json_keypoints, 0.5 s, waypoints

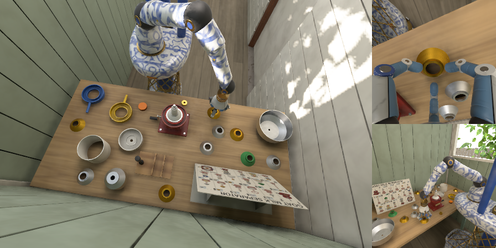R 295 429 34, 0 0 -100, 77 64 0, 49, tips 0 -33 133, 28 15 133, -28 16 133. Base. Camera 800 271 942, -39 0 -92, -16 99 6
{"arm": {"points": [295.2, 429.4, 154.2, 268.6, 407.4, 34.2, 321.0, 451.5, 34.1], "thumb": [0.0, -32.7, 132.8], "index": [28.0, 15.5, 132.8], "middle": [-27.8, 16.2, 133.4]}, "base": [0.0, 0.0, 0.000]}

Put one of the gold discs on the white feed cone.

{"arm": {"points": [295.4, 426.9, 138.8, 268.7, 404.8, 18.9, 321.4, 449.0, 18.7], "thumb": [0.0, -32.9, 133.3], "index": [28.1, 15.5, 132.6], "middle": [-28.0, 16.4, 133.5]}}
